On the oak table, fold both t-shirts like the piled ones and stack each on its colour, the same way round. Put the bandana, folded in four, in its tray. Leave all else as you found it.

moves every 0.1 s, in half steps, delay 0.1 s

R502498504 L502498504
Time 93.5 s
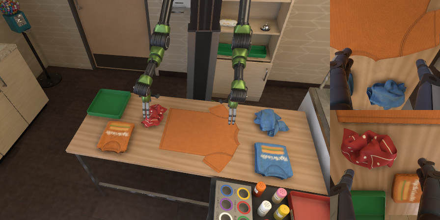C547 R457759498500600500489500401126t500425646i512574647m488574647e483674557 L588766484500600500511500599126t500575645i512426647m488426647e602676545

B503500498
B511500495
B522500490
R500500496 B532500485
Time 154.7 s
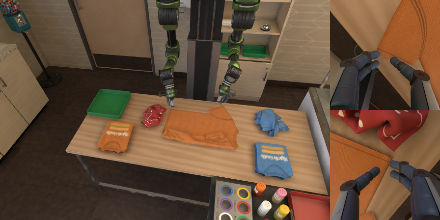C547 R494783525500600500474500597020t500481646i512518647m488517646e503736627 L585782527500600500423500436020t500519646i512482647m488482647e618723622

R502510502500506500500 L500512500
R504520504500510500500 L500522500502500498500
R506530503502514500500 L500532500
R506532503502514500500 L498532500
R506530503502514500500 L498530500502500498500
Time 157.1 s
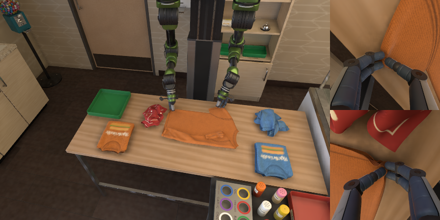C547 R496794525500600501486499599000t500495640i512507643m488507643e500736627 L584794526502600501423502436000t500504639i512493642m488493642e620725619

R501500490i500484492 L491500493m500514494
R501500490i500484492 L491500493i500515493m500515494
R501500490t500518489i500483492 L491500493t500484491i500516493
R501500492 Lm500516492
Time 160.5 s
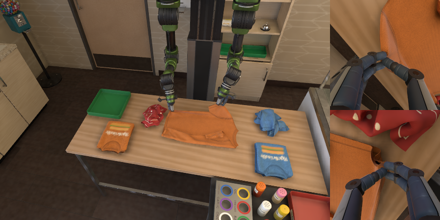C547 R494783515502600508481492598000t500496641i512506644m488505643e500741614 L578769508502600507426506433000t500503640i512494644m488494644e614738597

R494494476512496497500 L484474429510496497500
R492494477512496497500 L484476427512498497500
R492496477514496497500 L483480425512498497500
R494496476514498497500 L484484427512496497500
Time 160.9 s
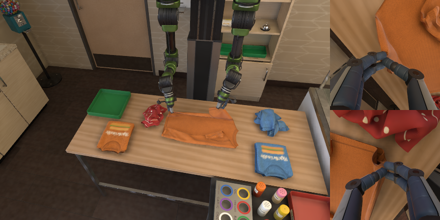C547 R493783512504599515479486597000t500496641i512506644m488505643e499743605 L576765497503599513427511432000t500503640i512495644m488494644e609742580

R496498476514498497500 L484492429512496497500
R496500476514498497500 L484500431510496497500
R494502478514498497500 L484508431510494497500
R494504478514498497500 L486514431512494497500
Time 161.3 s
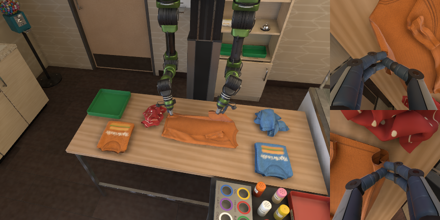C547 R492783507505597523477478595000t500496641i512506644m488505643e498744594 L573764484505598520429517431000t500503640i512495644m488494644e603744560

R494508478514498497500 L486518431512494497500
R494510478514498497500 L486522433512494495500
R494510478512498497500 L486524437512496495500
R496510480512498497500 L485526441510498497500
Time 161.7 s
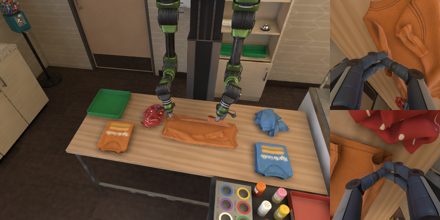C547 R491784504507595531475472593000t500496641i512506644m488505643e497744587 L570768473506596527432524431000t500503640i512495644m488494644e600742548

R496510480512498497500 L487530445510498497500
R496510482514498497500 L487532449510498497500
R496512482514498495500 L490536451510500497500
R496514482512498495500 L490540455510500497500
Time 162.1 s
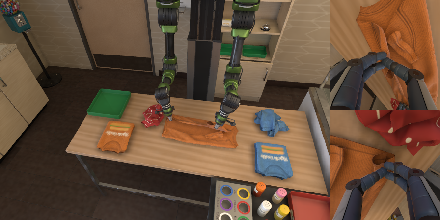C547 R490786501508593537474466591000t500496641i512506644m488505643e496743582 L569772466508594532433529432000t500503640i512495644m488494644e598740541

R497516484512498497500 L490542457510500499500
R497516486512500497500 L491542463508500499500
R497516486510500497500 L493542466508500499500
R497514488510500497500 L493540470506500499500
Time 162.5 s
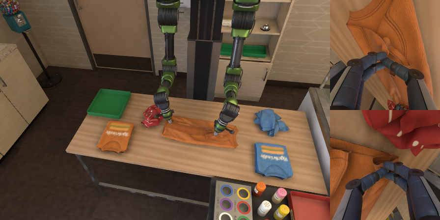C547 R490789498510589544472460588000t500497641i512506644m488505643e494742574 L567780458509592538433534434000t500503640i512495644m488494644e596737531

R497514490508500497500 L494540474506500497500
R497514490508500499500 L494538480
R497510494506500499500 L497528486
L499516494500500500500
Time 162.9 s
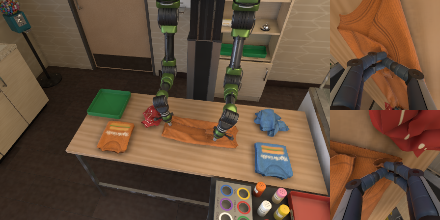C547 R489791497511587547472457586000t500497640i512506644m488505643e494742571 L566785455510591541434537435000t500503640i512495644m488494644e595735527

R500502500 L500504498
hold
L500498502
Lm500518490
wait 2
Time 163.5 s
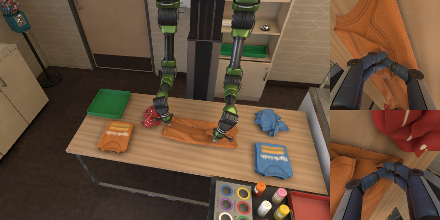C547 R489791496511587548472456585000t500497640i512506644m488505643e493741570 L566787454510591541434537435000t500503640i512495644m488494644e594735526

hold
hold
L500498504
hold
hold
L500498502
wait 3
R498500498 L500498500
R497500494 L500500500
R495502492 L500500498
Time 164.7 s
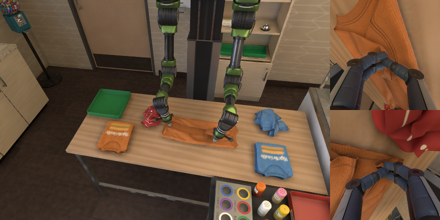C547 R489792496511587548472456585000t500497640i512506644m488505643e493741569 L566787454510591541434537435000t500503640i512495644m488494644e594735527

R495502492t500518490i500483492m500485493 Lt500483490i500517491m500517492
R495500494t500515492i500486494m500487494 L500500498t500487493i500513493m500513494
R497498494498500500500t500514493i500487494m500488495 L500498498t500489495i500511495m500511495
R497496494496500500500t500509496i500491496m500493497 L500498498498500500500t500494498i500507497m500507497
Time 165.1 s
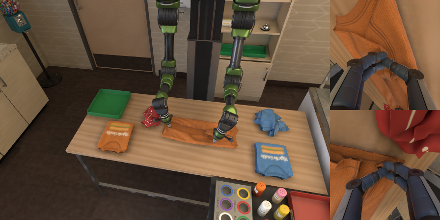C547 R489792495511587548472456585000t500496641i512506644m488505644e493741568 L566787454510591541434537435000t500503641i512495644m488494644e594735526

R498494496494500501500t500497501i500501500m500503500 L500496498t500505502i500498500m500498500
R498492496490500503500t500486504i500510502m500511502 L500496498496500500500t500514505i500489502m500490502
R498492498488500503500t500487504i500509502m500509502 L500496498494500503500i500491502m500492502
R498492498488500503500t500486503i500511501m500511502 L498496496494500503500t500514503i500489502m500489502
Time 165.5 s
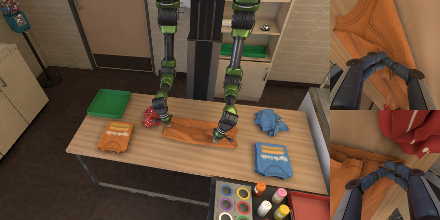C547 R488791494511588546472458587000t500492643i512509645m488509645e493741569 L566787453510591540434536434000t500508643i512492645m488491645e594735526

R498492496486500503500t500493501i500506500m500506501 L498494496492500503500t500507501
R497494490484500503500i500503500 L497492492490500503500m500496500
R497492484478498504500 L499490488486502503500i500498500
R496492478474498504500 L498490482482502504500
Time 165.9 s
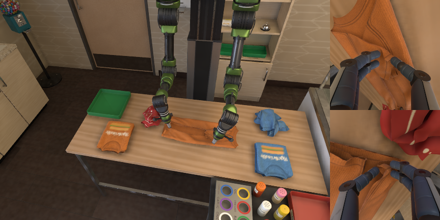C547 R488790492509592538473465590022t500480645i512519646m488519647e494742572 L565786452508593536433532433022t500520646i512481647m488481647e595735527

R496492476470496507500 L498486478480504506500
R496490476468496507500 L498484480478504506500
R498488480470494507500 L500482482478506506500
R501486488474492504500 L505480488478506506500
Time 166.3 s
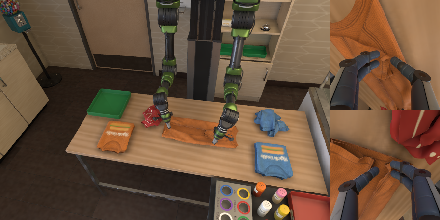C547 R487789488505597524472479594022t500479645i512519646m488519647e495743577 L565784448506596526431523431022t500520646i512481647m488481647e595736530

R504484496476490502500 L507478491480508506500
R508480499480486502500 L514476495482512506500
R512474501482484502500 L518474494483516508500
R516468499484480501500 L522472494485518507500
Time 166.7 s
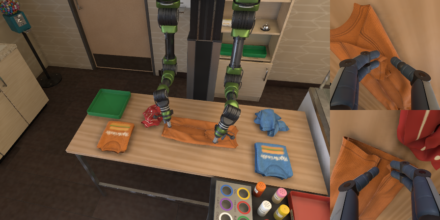C547 R487787487503599513468489594022t500479645i512519646m488519647e495743580 L566781446504599516428514432022t500520646i512481647m488481647e597738532

R520464500484476501500 L526472494487520507500
R524460500486472501500 L530468493486524505500
R526454500488470501500 L534466493486526505500
R528452500490468501500 L538464495486530503500
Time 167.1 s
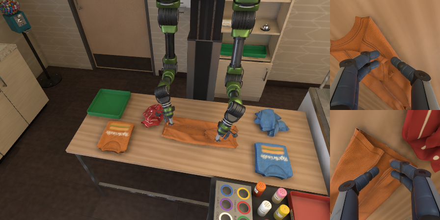C547 R490782486501600504457496590022t500479645i512519646m488519647e496743583 L569777445502600508420506440022t500520646i512481647m488481647e599738534

R528452500494468501500 L538464495488530503500
R520462498496476500500 L528474496492522503500
hold
L506492499498506500500
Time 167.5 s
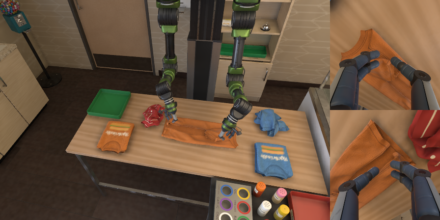C547 R494775486500600500442500582022t500479645i512519646m488519647e496743582 L575772444500600501412501452022t500520646i512481647m488481647e601739534

R502496502 L502496502
hold
hold
hold
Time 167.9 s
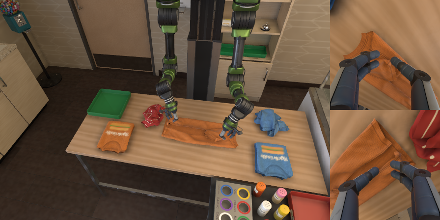C547 R495774486500600500440500580022t500479645i512519646m488519647e496743582 L576771443500600500411500455022t500520646i512481647m488481647e601739534

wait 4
R500494504 L500494502
R500484504e500490498 L500484502e500488498
R500466502e500472498 L500466502e500470498
R500448502e500454496 L500448502e500454496
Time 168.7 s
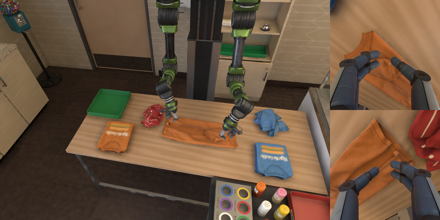C547 R495773486500600500440500580022t500479645i512519646m488519647e496743582 L576770443500600500411500455022t500520646i512481647m488481647e601738534

R500434502e499444494 L500432502e500444496
R500432502e499442494 L500430502e500440496
R500434502e499442494 L500434502e500440496
R500438502e500442496 L500438502e500442496
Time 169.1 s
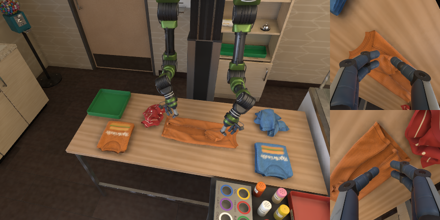C547 R495762486500600500440500580022t500479645i512519646m488519647e496733581 L576759443500600500411500455022t500520646i512481647m488481647e601728533

R500442502e500444498 L500442502e500442498
R500442502e500444498 L500442502e500442498
R500446502e500444498 L500446502e500442500
R500456502e500444502 L500456502e500444502
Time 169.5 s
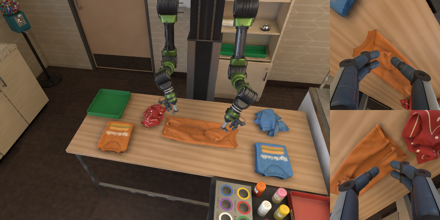C547 R495754486500600500440500580022t500479645i512519646m488519647e496727581 L576751443500600500411500455022t500520646i512481647m488481647e601722533

hold
hold
hold
hold
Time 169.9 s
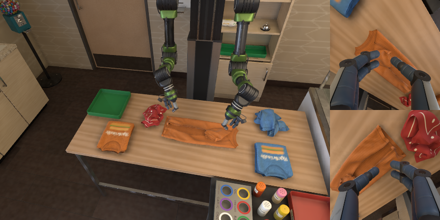C547 R495750486500600500440500580022t500479645i512519646m488519647e496720582 L576747443500600500411500455022t500520646i512481647m488481647e601715534

hold
B500503496
B501511486
B503523471
B504534456
